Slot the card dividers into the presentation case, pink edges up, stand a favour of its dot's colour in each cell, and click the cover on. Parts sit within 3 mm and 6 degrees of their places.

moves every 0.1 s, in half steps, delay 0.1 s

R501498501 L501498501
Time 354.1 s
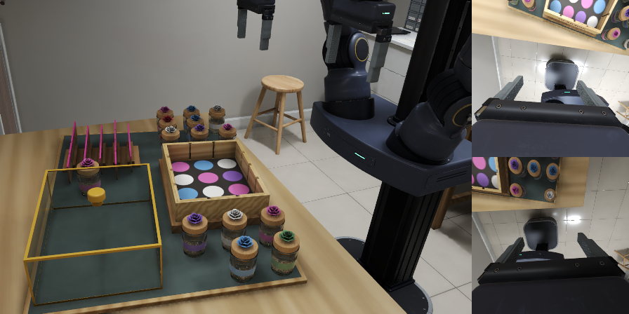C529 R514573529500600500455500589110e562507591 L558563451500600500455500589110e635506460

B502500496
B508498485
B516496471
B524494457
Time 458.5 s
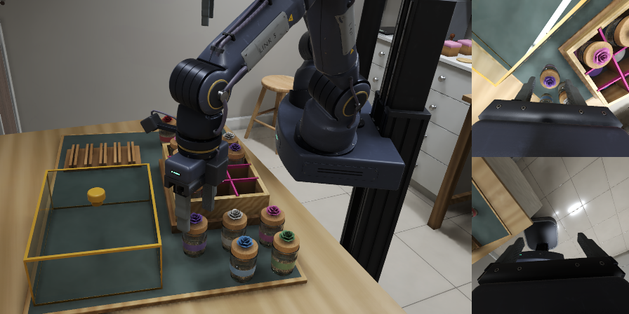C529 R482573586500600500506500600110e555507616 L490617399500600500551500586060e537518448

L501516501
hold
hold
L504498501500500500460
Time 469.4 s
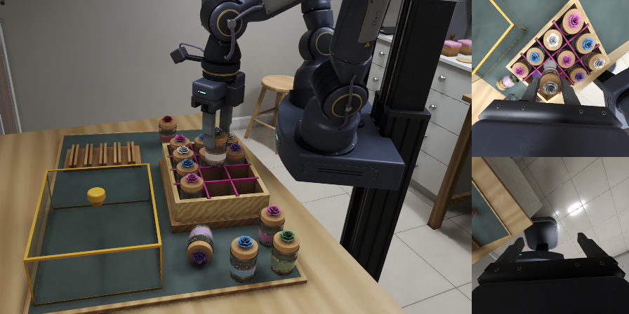C529 R482573586500600500506500600110e555507616 L496600440500600500551500586044e563506461

L504512501
hold
hold
L500498500
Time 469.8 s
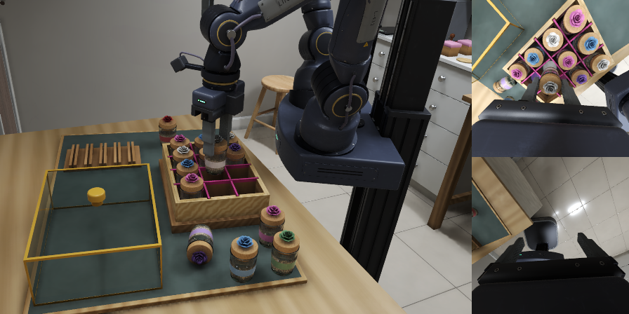C529 R482573586500600500506500600110e555507616 L497604440500600500551500586044e562506461

hold
hold
hold
L503512500
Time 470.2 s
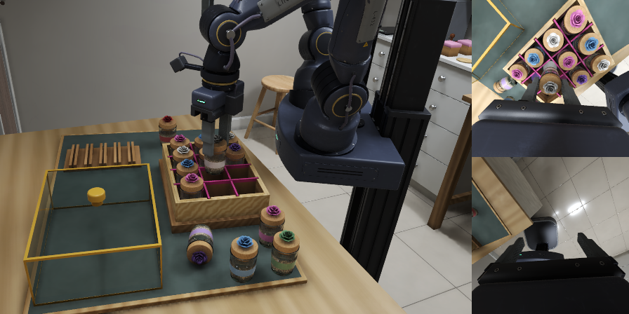C529 R482573586500600500506500600110e555507616 L496604439500600500551500586044e561506460

L501526499
L501544499
L503554500
L504548501
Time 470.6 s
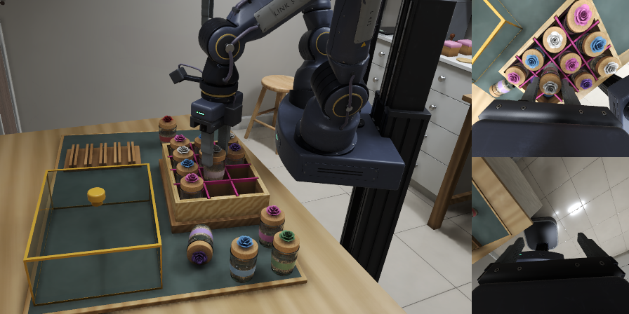C529 R482573586500600500506500600110e555507616 L496611439500600500551500586044e558507460

L503530503500500500516
L501514501
hold
hold
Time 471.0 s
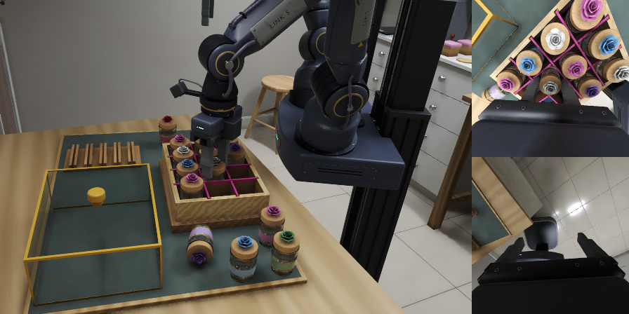C529 R483573586500600500506500600110e555507616 L496616439500600500551500586044e554508459

hold
hold
hold
hold
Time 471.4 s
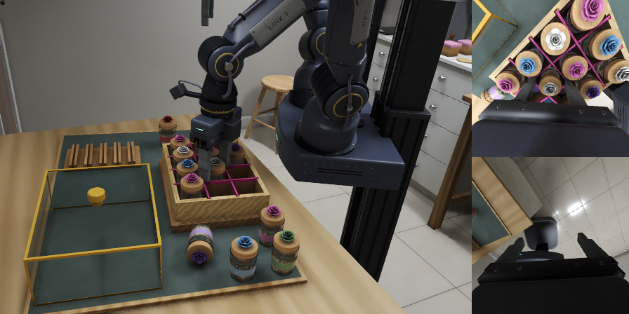C529 R482573586500600500506500600110e555507616 L496617439500600500551500586060e553508459

hold
L501484501
L503466500
L503446497
L505438488
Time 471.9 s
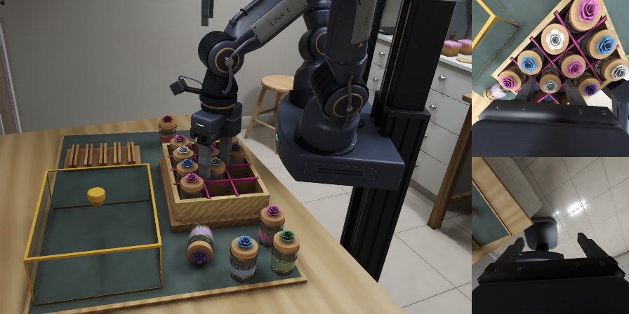C529 R482573586500600500506500600110e555507616 L496614439500600500551500586060e555507459

L512446460
L524464430
L530480408
L531494401
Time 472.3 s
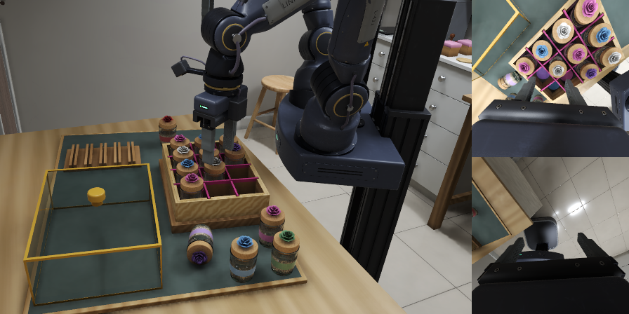C529 R482573586500600500506500600110e555507616 L498603431500600500551500586060e561506460

L531504401
L533508400
L532510397
L531512401
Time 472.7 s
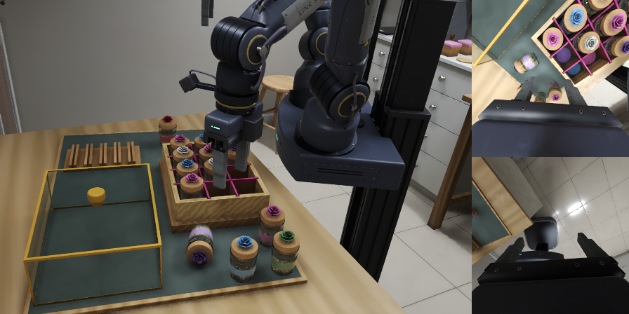C529 R482573586500600500506500600110e555507616 L504603410500600501551499586060e555508458

L529512410
L525512423
L519514444
L513518465
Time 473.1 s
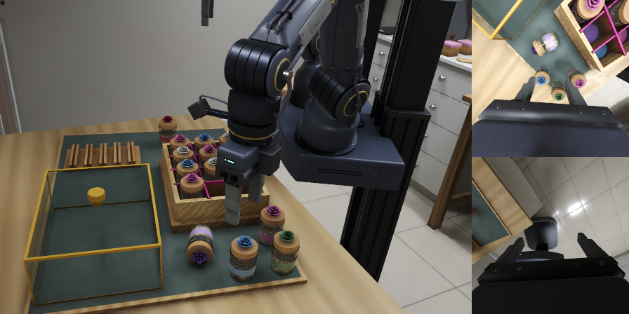C529 R482573586500600500506500600110e555507616 L510606390500600501551499586060e546513451

L508520486
L503520497
L501514501
L501508501
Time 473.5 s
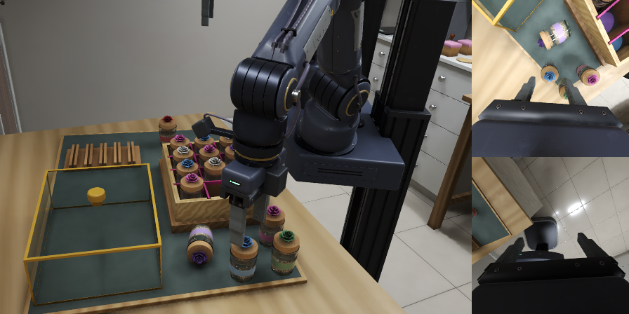C529 R482573586500600500506500600110e555507616 L511610385500600500551500586060e543516448

hold
hold
hold
L501512501
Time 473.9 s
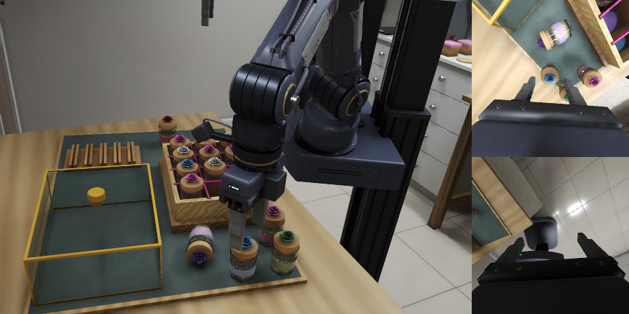C529 R482573586500600500506500600110e555507616 L511612385500600500551500586060e542516447

L500528503
L500540503
L501540501499500501481
L501528501
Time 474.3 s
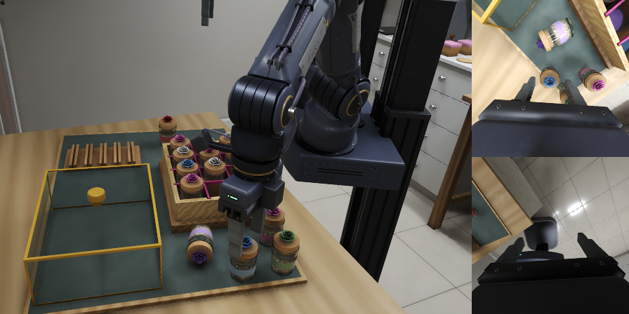C529 R482573586500600500506500600110e555507616 L511617386500600500551500586060e541518446

L501516501
L501504501
hold
hold
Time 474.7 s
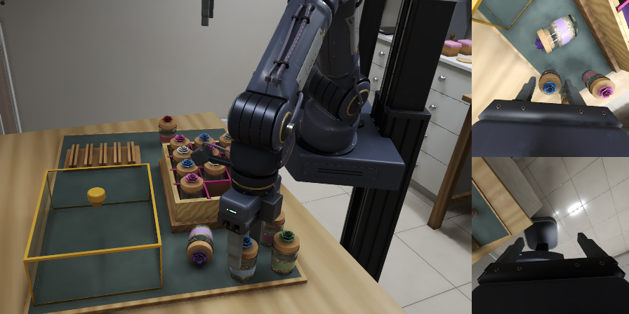C529 R482573586500600500506500600110e555507616 L511622385499600500551500586051e539519444

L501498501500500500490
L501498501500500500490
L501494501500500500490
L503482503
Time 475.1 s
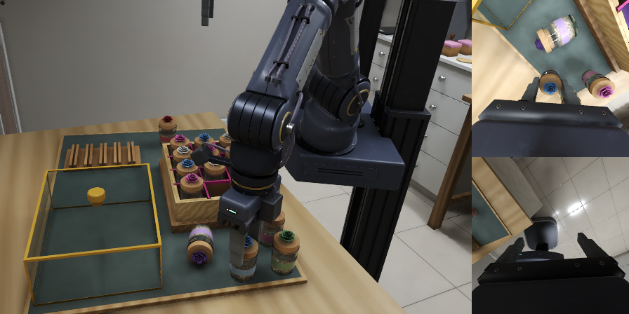C529 R482573586500600500506500600110e555507616 L511622385500600500551500586044e539519444

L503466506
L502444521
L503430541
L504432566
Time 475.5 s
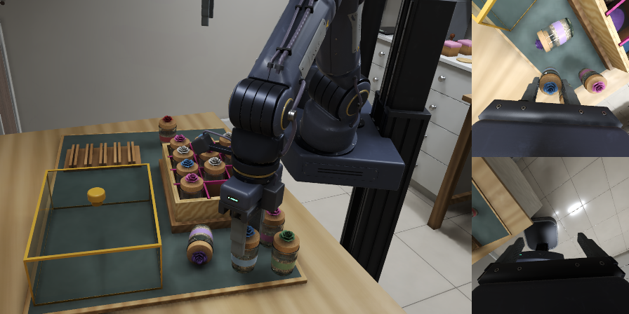C529 R482573586500600500506500600110e555507616 L511615387500600500551500586044e542516447

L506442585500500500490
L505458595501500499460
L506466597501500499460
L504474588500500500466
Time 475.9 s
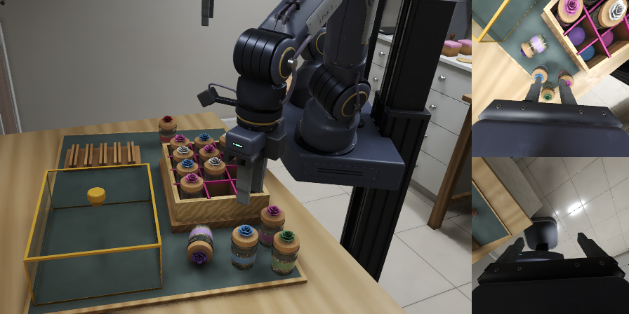C529 R482573586500600500506500600110e555507616 L512603403500600499551501586034e556508457

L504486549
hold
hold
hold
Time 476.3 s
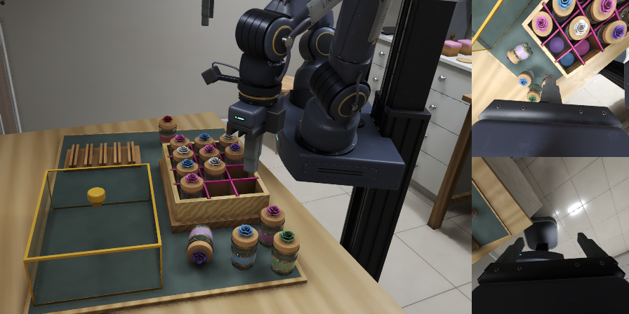C529 R482573586500600500506500600110e554507616 L512600415500600499551501586000e565506461

hold
L502498491500500500540
L502500477500500500540
L501512452500500500540
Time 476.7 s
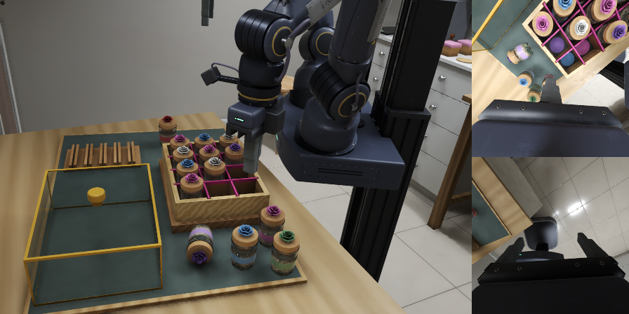C529 R482573586500600500506500600110e555507616 L512600414500600499551501586000e564506461

L500522429501500499540
L498526422500500500540
L498526428500500500540
L501524446499500501535
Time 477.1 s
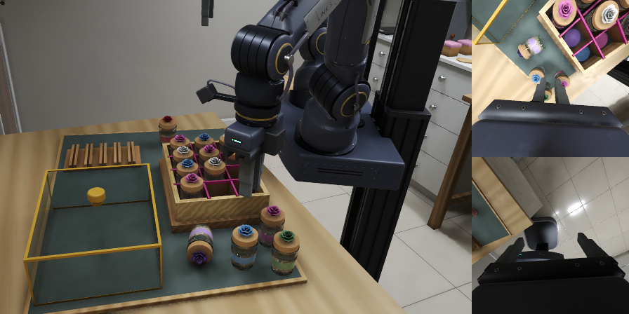C529 R482573586500600500506500600110e555507616 L512604401500600500551500586025e554509456

L502522469
L504520487
L503520497
L501516501
